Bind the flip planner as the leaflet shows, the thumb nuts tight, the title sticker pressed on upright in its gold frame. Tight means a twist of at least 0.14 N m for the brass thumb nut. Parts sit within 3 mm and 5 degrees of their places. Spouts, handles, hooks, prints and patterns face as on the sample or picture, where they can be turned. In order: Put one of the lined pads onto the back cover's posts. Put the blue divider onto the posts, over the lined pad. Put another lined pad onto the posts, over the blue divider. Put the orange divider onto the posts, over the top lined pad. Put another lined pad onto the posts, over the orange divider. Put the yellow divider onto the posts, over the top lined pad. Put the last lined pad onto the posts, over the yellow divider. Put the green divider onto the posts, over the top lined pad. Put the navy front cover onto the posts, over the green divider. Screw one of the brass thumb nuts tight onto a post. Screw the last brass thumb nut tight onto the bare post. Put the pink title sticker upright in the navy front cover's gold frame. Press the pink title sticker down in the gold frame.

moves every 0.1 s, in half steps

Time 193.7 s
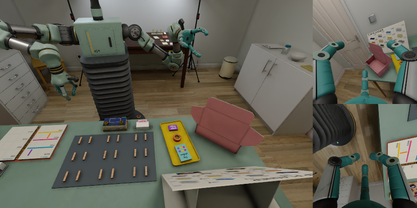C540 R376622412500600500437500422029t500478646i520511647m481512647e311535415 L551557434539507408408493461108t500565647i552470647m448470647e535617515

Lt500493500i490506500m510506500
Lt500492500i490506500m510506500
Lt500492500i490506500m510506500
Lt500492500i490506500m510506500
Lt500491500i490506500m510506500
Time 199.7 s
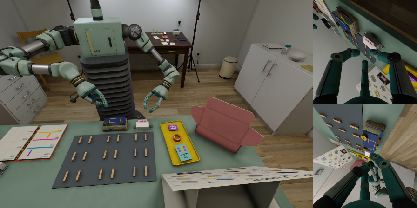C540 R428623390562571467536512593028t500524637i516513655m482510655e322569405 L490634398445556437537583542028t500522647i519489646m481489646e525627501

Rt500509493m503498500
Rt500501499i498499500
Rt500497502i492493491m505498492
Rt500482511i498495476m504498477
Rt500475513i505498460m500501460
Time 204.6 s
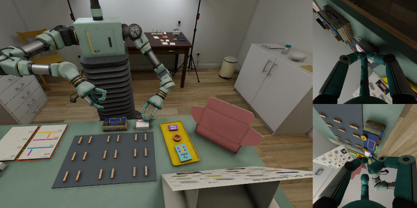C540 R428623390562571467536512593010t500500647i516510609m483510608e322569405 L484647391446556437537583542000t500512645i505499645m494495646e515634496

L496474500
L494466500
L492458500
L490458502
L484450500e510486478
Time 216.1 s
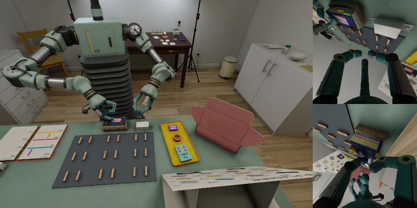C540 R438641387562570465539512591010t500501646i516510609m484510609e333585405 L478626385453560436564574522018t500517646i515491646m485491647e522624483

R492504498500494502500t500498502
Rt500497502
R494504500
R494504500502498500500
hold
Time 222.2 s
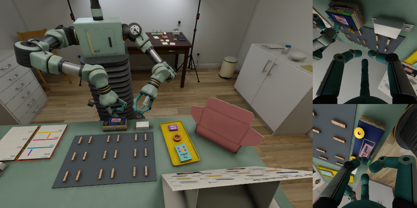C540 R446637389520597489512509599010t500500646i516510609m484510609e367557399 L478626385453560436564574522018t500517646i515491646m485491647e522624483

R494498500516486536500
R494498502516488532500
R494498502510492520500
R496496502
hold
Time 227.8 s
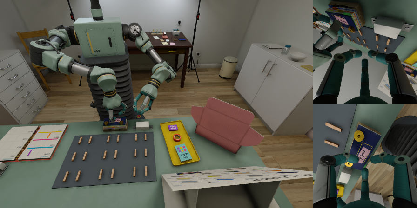C540 R444640389500600500503500600032t500476633i520511632m479512633e379557401 L478626385453560436564574522018t500517646i515491646m485491647e522624483

R498500502
hold
R496500502
R496500502
hold
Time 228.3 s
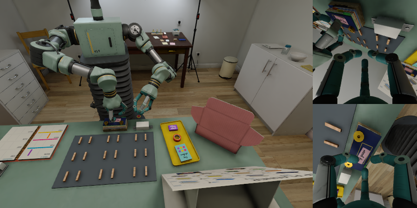C540 R444640389500600500503500600032t500476633i520511632m479512633e379558401 L478626385453560436564574522018t500517646i515491646m485491647e522624483

R498500502
hold
R498500502
hold
R498500502
hold
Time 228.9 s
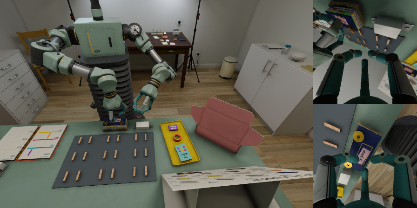C540 R444641389500600500503500600032t500476633i520511632m479512633e379558401 L478626385453560436564574522018t500517646i515491646m485491647e522624483

hold
hold
R496506500
R496512498
R496516498
R498512498
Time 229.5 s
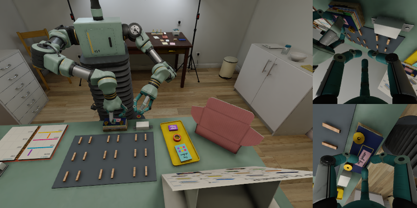C540 R444643388500600500503500600032t500476633i520511632m479512633e379560401 L478626385453560436564574522018t500517646i515491646m485491647e522624483

R498510500
R498508500
R498506502
R498506502
hold
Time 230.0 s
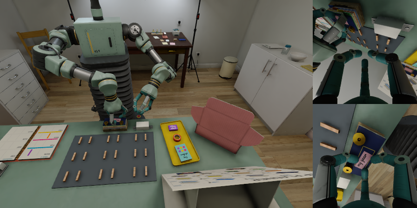C540 R444645388500600500503500600031t500476633i520511632m480512632e379562401 L478626385453560436564574522018t500517646i515491646m485491647e522624483

Rm499500500
Ri501501501
hold
Rm499501501
Rt500504500i497499501m502499501
R496502502t500505500i496498501m503498501
R496504502m504498501
Rt500499500i496498500m504498500
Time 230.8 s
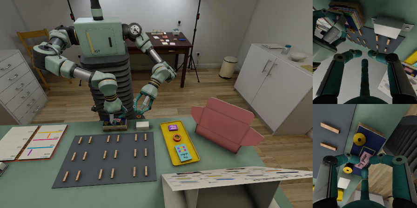C540 R444645388500600500503500600024t500479633i517510632m483510632e379562401 L478626385453560436564574522018t500517646i515491646m485491647e522624483

Rt500500499i499499499m501499499
Rt500503498i496498497m503498497
Rt500506497i494496496m506497496
Rm506497496
Rt500506498i495497498m505497498
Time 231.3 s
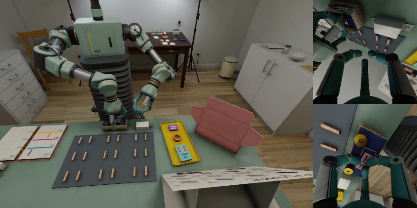C540 R444646388500600499503501600013t500482630i510506628m489506628e379562401 L478626385453560436564574522018t500517646i515491646m485491647e522624483

Rt500506498i496498499m504498499
Rm503498500
Rt500501502i506504505m494503505
R498498508
Rt500500502
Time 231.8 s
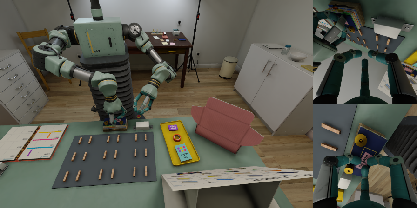C540 R444645388500600499503501600016t500482632i513507632m487508631e379562401 L478626385453560436564574522018t500517646i515491646m485491647e522624483

Rt500501502
Ri502501501
R498498502500500500500t500502501
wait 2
Rt500501500
hold
R498494504
R498480504t500501499
R498470504500488498500
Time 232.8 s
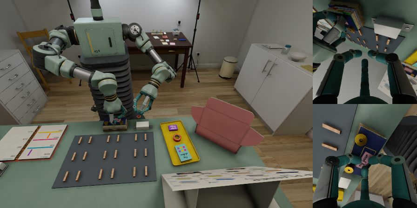C540 R444644388500600499503501600018t500483634i515509633m485508632e379561401 L478626385453560436564574522018t500517646i515491646m485491647e522624483

R500470502500464496500
R502482502500436494500t500499500
R504492502498416494500
R504496502496408492500
R506498502496404492500e488534498
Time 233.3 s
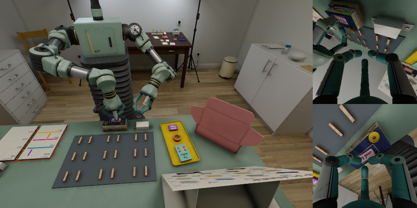C540 R445641388504600499456502590019t500483633i515509633m485508632e376564401 L478626385453560436564574522018t500517646i515491646m485491647e522624483

R506498504494404492500
R506498504492404492500
R504498502492406490500
R504498502492408490500
R504498502490416492500
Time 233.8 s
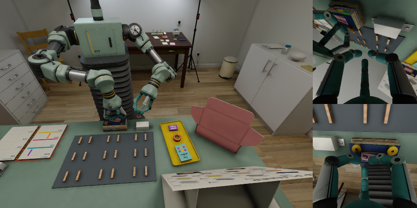C540 R447641388511599500407511536019t500483633i515509633m485508632e372571400 L478626385453560436564574522018t500517646i515491646m485491647e522624483

R504498504492434494500
R502498502494456496500e498512502
R500498502
hold
hold
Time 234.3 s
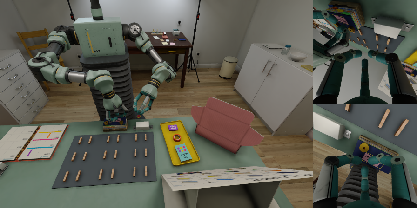C540 R448641388514599500401514503019t500483633i515509633m485508632e371574400 L478626385453560436564574522018t500517646i515491646m485491647e522624483

R498498502500500500500
hold
Ri491495502m509495502
Ri487492491m513493492
Ri486492488m514492488
Ri486492487m514492487
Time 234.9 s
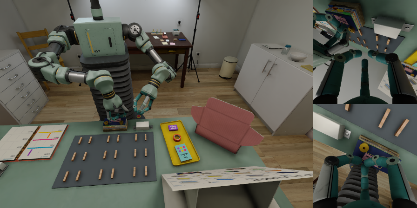C540 R448641388514599500401514503004t500483633i506502628m494503628e371574400 L478626385453560436564574522018t500517646i515491646m485491647e522624483

Ri487494486m513494486
Ri486496486m513495486
Ri486497486m514496486
Ri486498486m514497486
Ri486498486
Rm515498486
Ri485499486
Rm515499486
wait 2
R496510502
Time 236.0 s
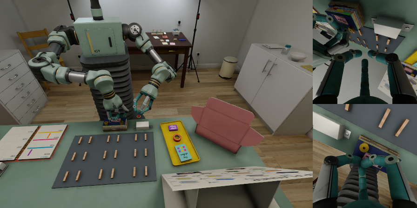C540 R448641388514599500401514503006t500482633i506496623m493497624e371574400 L478626385453560436564574522018t500517646i515491646m485491647e522624483

R496522502
R496528502
R498522500
R498514502
R498512502498500500500
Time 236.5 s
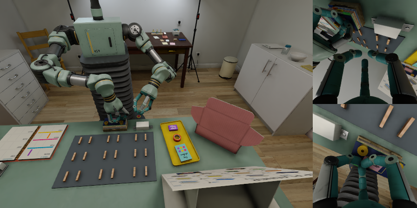C540 R448646388514599500401514503006t500483632i506496623m493497624e371577401 L478626385453560436564574522018t500517646i515491646m485491647e522624483

R496512502i485499486
R492512502
R490510502m515499486
R486510502
R484510502
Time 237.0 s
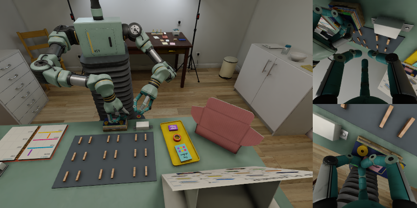C540 R448646388515599499401515503007t500482631i506496623m493496623e371578401 L478626385453560436564574522018t500517646i515491646m485491647e522624483

R484510502i485500486
R486510502
hold
hold
hold
R488510502
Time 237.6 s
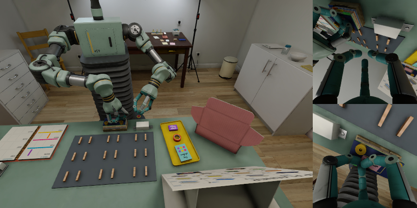C540 R447646388515599499401515503007t500481631i506496623m493496623e369578401 L478626385453560436564574522018t500517646i515491646m485491647e522624483

hold
R486510502
R484512502t500502501
hold
hold
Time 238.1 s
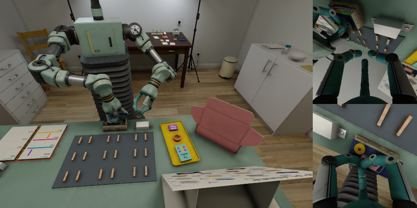C540 R447646388515599499401515503008t500479632i506496623m493496623e369578401 L478626385453560436564574522018t500517646i515491646m485491647e522624483

hold
R486512502
R484510502
R482510502
R482510502
R482510502
R482510502
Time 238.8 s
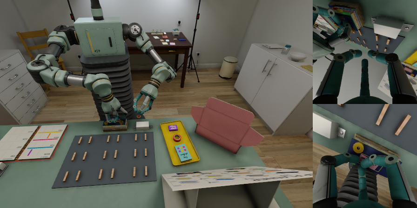C540 R446645388515599499401515503010t500477634i506496623m493496623e367577400 L478626385453560436564574522018t500517646i515491646m485491647e522624483

hold
hold
hold
R484512502500500508500
R482510502500500512500
R482510502502500514500
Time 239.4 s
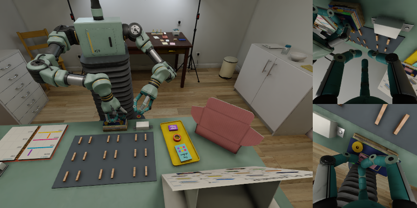C540 R445645388514599499401514503011t500475635i506496623m493496623e368577400 L478626385453560436564574522018t500517646i515491646m485491647e522624483

R482510502502500514500
R482510502500500514500
R480510502500500516500
R480510502500500516500
R480510502502500516500
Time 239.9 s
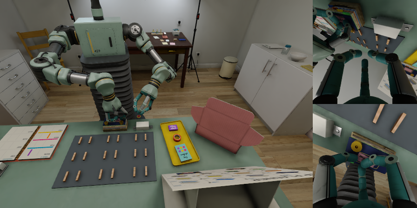C540 R445645388506600500400506504013t500473636i506496623m493496623e372574401 L478626385453560436564574522018t500517646i515491646m485491647e522624483

R478510502500498516500
R478512502500498516500
R478512502
hold
hold
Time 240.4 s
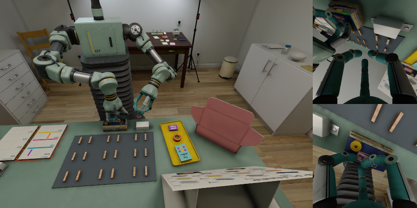C540 R444644388499600500400499503014t500471636i506496623m493496623e375572401 L478626385453560436564574522018t500517646i515491646m485491647e522624483

R480512502502500508500
R480512502502500510500
R482510502500500512500
R482510502500500512500
R482508502500500512500
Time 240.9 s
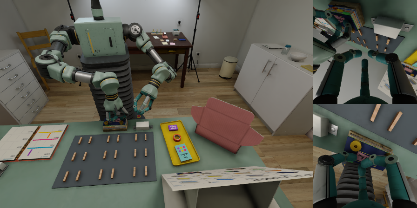C540 R444644388496600500400496503014t500470637i506496623m493496623e377571401 L478626385453560436564574522018t500517646i515491646m485491647e522624483

R482508502502500512500
R482506502500500512500
R482506502500500512500
R482506502500500512500
R482506500500498512500
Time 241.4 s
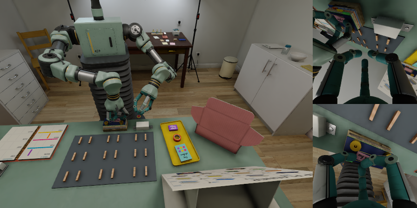C540 R444643388490599500401490504015t500470637i506496623m493496623e381570402 L478626385453560436564574522018t500517646i515491646m485491647e522624483

R482506500
hold
hold
R484508500502500516500
R486506500502500526500
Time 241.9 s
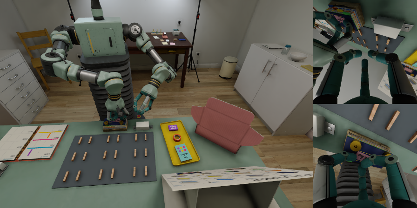C540 R444643388485599501401485503015t500470637i506496623m493496623e383570403 L478626385453560436564574522018t500517646i515491646m485491647e522624483

R486506500500500528500
R484506500500500524500
R484506500500500520500
R482506500500500520500
R482506500500500520500
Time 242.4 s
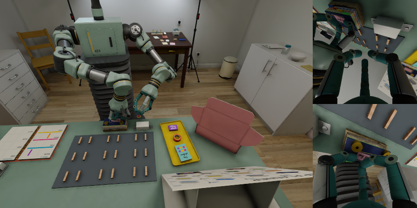C540 R445642388471596501404471503014t500471636i506496623m493496623e394568407 L478626385453560436564574522018t500517646i515491646m485491647e522624483

R482506500500500520500
R482506500500500520500
R482504500500500520500
hold
hold
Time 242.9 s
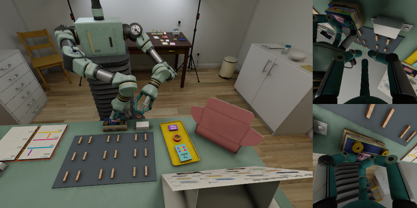C540 R445642388462592501408462503013t500472636i506496623m493496623e402569411 L478626385453560436564574522018t500517646i515491646m485491647e522624483

hold
hold
hold
hold
R500502504500500494500
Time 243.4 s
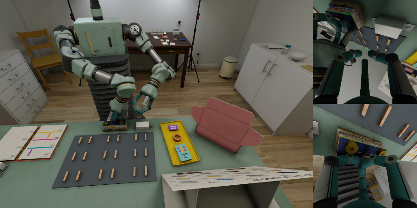C540 R442642388460592501408460503006t500483633i506496623m493496623e402570411 L477626385453560436564574522018t500517646i515491646m485491647e522624483

R500504504500500482500
R496504502500500468500
R498504502500500460500i486500486
R498502502498500458500
R502500502498500464500
